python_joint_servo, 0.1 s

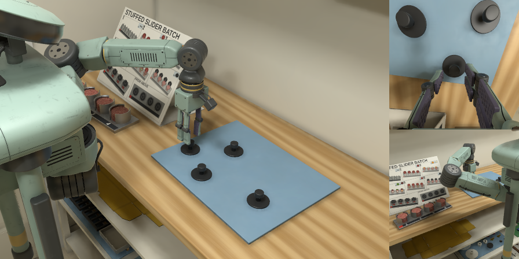R joints -69 110 71 119 63 96 29, 608 28 68, 0 0 -100, -99 -11 0, 42. Torso joints 586. Base. Camera -61 -776 757, 54 64 -54, 77 -64 2
arm.servo_j([-1.207, 1.926, 1.235, 2.073, 1.099, 1.677, 0.512])
arm.gripper.move(0.042)
torso.move(0.586)
base.move(0.000, 0.000, 0.000)

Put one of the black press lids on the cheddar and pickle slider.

arm.servo_j([-1.208, 1.921, 1.242, 2.079, 1.106, 1.671, 0.511])
